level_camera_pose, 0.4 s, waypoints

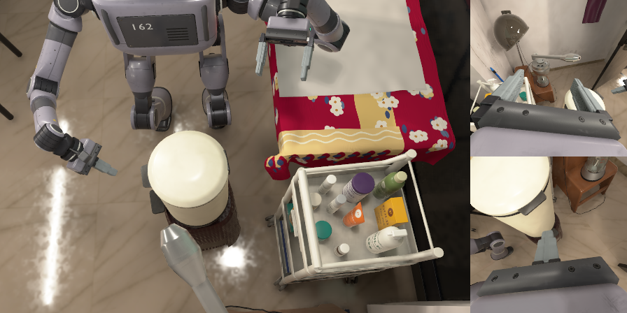R -362 1188 372, 62 75 -22, -35 1 -94, 0. L 115 830 502, -18 29 -94, -95 20 24, 94. Camera 2014, 1 94 33, 100 -1 0
R409797343562575478465501406000 L529707376482529406405520524094

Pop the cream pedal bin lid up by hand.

R414802341561576477464500407000
